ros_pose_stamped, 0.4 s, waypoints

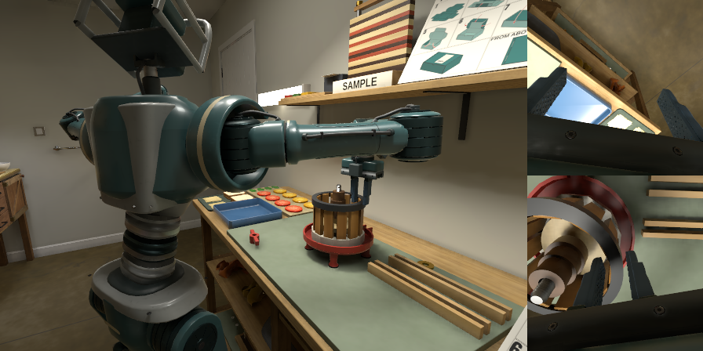R 469 -335 217, 1 1 -100, -24 -97 -1, 27. L 302 359 353, 0 0 -100, 0 100 0, 110. Base. Camera -351 -561 461, 80 56 -20, 57 -82 -2
right_pose: {position: {x: 0.4691, y: -0.3353, z: 0.2173}, orientation: {x: -0.993, y: 0.120, z: -0.003, w: 0.005}}
right_gripper: {position: 0.0266}
left_pose: {position: {x: 0.3019, y: 0.3587, z: 0.3534}, orientation: {x: -0.001, y: 1.000, z: -0.001, w: 0.000}}
left_gripper: {position: 0.1100}
base: {forward: 0.0000, left: 0.0000, turn_left: 0.000}

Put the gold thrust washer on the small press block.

right_pose: {position: {x: 0.4691, y: -0.3354, z: 0.2258}, orientation: {x: -0.993, y: 0.120, z: -0.002, w: 0.007}}
left_pose: {position: {x: 0.3018, y: 0.3587, z: 0.3533}, orientation: {x: -0.001, y: 1.000, z: -0.001, w: 0.000}}
base: {forward: 0.0000, left: 0.0001, turn_left: 0.000}
